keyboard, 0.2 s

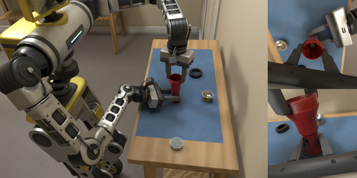R 114 695 750, 95 26 17, 17 0 -98, 34. L 113 602 749, 0 100 1, -87 0 50, 50. Base. Camera 725, -5 65 75, 100 8 0

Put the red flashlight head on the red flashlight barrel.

R> x34 L> e26 x10
